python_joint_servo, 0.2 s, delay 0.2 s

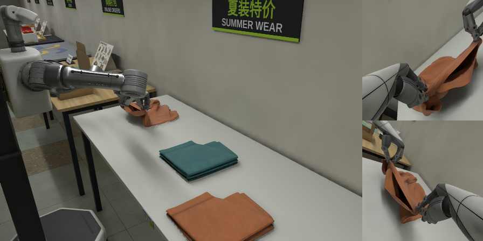R joints 69 59 -96 119 13 -39 82, 613 -91 940, 16 12 -98, 80 57 20, 0, tips 21 60 129, 31 62 138, 5 46 130, -11 49 129. L joints 26 44 -40 124 18 -73 48, 612 181 941, 19 -5 -98, -95 25 -19, 0, tips 17 -42 135, 26 -57 137, 6 -56 135, -11 -51 132. Torso joints 768. Base. Camera -158 -1598 1587, 52 75 -40, 81 -58 -4
right.servo_j([1.207, 1.021, -1.682, 2.077, 0.232, -0.682, 1.431])
right.gripper.move(0.000)
right.move_thumb(0.021, 0.060, 0.129)
right.move_index(0.031, 0.062, 0.138)
right.move_middle(0.005, 0.046, 0.130)
right.move_ring(-0.011, 0.049, 0.129)
left.servo_j([0.458, 0.761, -0.705, 2.171, 0.307, -1.267, 0.835])
left.gripper.move(0.000)
left.move_thumb(0.017, -0.042, 0.135)
left.move_index(0.026, -0.057, 0.137)
left.move_middle(0.006, -0.056, 0.135)
left.move_ring(-0.011, -0.051, 0.132)
torso.move(0.768)
base.move(0.000, 0.000, 0.000)

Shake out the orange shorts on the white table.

right.servo_j([1.091, 1.037, -1.710, 2.128, 0.156, -0.737, 1.429])
right.move_thumb(0.022, 0.079, 0.117)
right.move_index(0.019, 0.031, 0.125)
right.move_middle(0.005, 0.045, 0.130)
left.servo_j([0.367, 0.704, -0.788, 2.197, 0.205, -1.312, 0.864])
left.move_thumb(0.022, -0.079, 0.115)
left.move_index(0.019, -0.032, 0.125)
left.move_middle(0.005, -0.045, 0.130)
left.move_ring(-0.011, -0.052, 0.132)
